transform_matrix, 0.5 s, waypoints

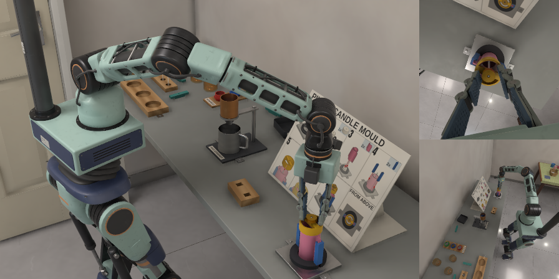R 261 -590 155, 2 1 -100, 41 -91 0, 35. Base. Camera -647 -1303 1078, 54 66 -53, 77 -64 -2
matrix: 0.911 0.411 0.017 0.261 0.411 -0.912 0.009 -0.590 0.019 -0.001 -1.000 0.155; gripper: 0.035
base: 0.000 0.000 0.000

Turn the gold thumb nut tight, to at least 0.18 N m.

matrix: 0.911 0.412 0.017 0.261 0.412 -0.911 0.008 -0.590 0.019 -0.001 -1.000 0.154; gripper: 0.014
